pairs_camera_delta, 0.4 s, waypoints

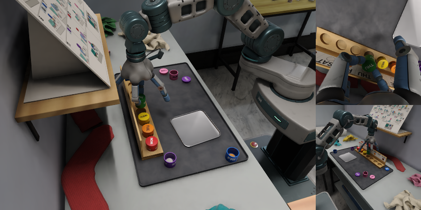R -66 -31 836, 1 73 68, -12 68 -72, 32, tips 0 -24 156, 98 0 156, 0 27 156, -97 0 155. Base. Camera 650, -1 -73 -69

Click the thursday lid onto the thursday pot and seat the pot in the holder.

position x=+0 y=+2 z=+2 grip=-15 thumb thumb_x=+0 thumb_y=+22 thumb_z=-11 index index_x=+0 index_y=+0 index_z=+0 middle middle_x=+0 middle_y=-35 middle_z=-20 ring ring_x=+0 ring_y=+0 ring_z=+0
